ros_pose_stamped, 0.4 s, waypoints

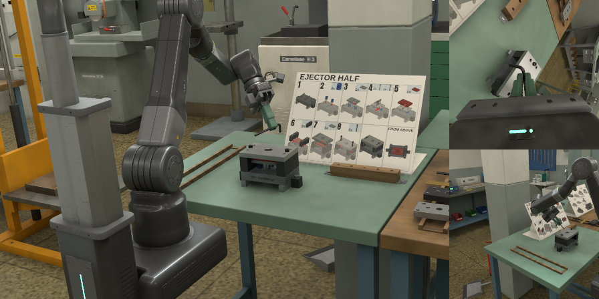R 517 -80 163, -34 -56 -75, -46 -60 65, 6. Base. Camera -932 -913 652, 78 54 -31, 55 -83 -8
pose: {position: {x: 0.5171, y: -0.0801, z: 0.1635}, orientation: {x: 0.890, y: -0.292, z: -0.081, w: 0.341}}
gripper: {position: 0.0055}
base: {forward: 0.0000, left: 0.0000, turn_left: 0.000}

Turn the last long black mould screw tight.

pose: {position: {x: 0.5895, y: -0.0083, z: 0.1335}, orientation: {x: 0.884, y: -0.443, z: -0.015, w: 0.149}}
gripper: {position: 0.0000}
base: {forward: -0.0002, left: -0.0002, turn_left: 0.001}
